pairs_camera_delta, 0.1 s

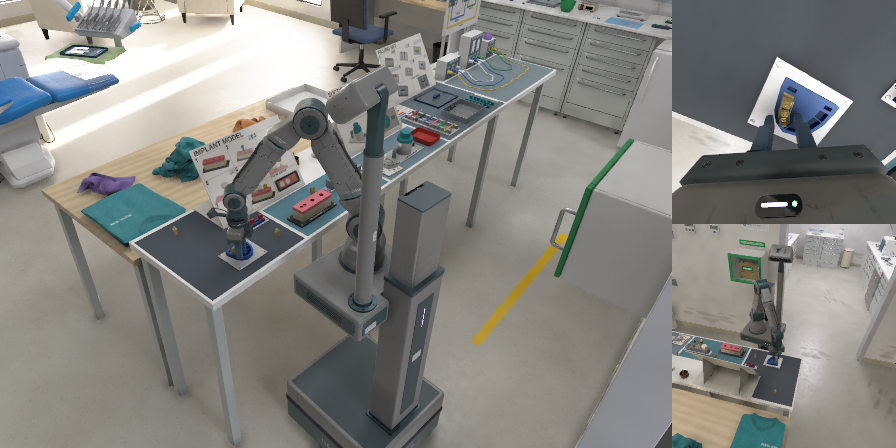R -319 93 1771, -2 80 60, 13 -60 79, 28. Base. Camera 1179, 3 -80 -60

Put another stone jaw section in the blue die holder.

position x=+0 y=-9 z=-7 rotation rx=+0.0 ry=+0.0 rz=+0.0 | base forward=+0 left=+0 turn_left=+0.0
